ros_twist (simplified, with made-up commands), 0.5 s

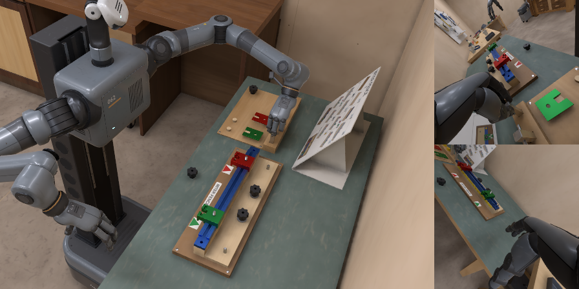R 339 -420 182, 0 0 -100, 91 42 0, 96, tips 17 -13 122, 29 106 123, 6 107 125, -18 107 121. L 534 326 81, 0 0 -100, -7 100 0, 7, tips 17 -35 124, 25 -59 124, 6 -59 124, -13 -40 66. Camera 907 -858 1179, -32 64 -70, 86 50 6

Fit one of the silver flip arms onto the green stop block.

right_twist: {linear: {x: 0.000, y: 0.000, z: 0.000}, angular: {x: 0.00, y: 0.00, z: 0.00}}
right_gripper: {position: 0.096}
right_thumb: {thumb_x: 0.000, thumb_y: 0.000, thumb_z: 0.000}
right_index: {index_x: 0.000, index_y: 0.000, index_z: 0.000}
right_middle: {middle_x: 0.000, middle_y: 0.000, middle_z: 0.000}
right_ring: {ring_x: 0.000, ring_y: 0.000, ring_z: 0.000}
left_twist: {linear: {x: 0.001, y: -0.002, z: 0.076}, angular: {x: 0.00, y: 0.00, z: 0.00}}
left_gripper: {position: 0.000}
left_thumb: {thumb_x: 0.000, thumb_y: 0.001, thumb_z: 0.000}
left_index: {index_x: 0.000, index_y: 0.003, index_z: -0.001}
left_middle: {middle_x: 0.000, middle_y: 0.001, middle_z: 0.000}
left_ring: {ring_x: 0.000, ring_y: 0.000, ring_z: -0.008}
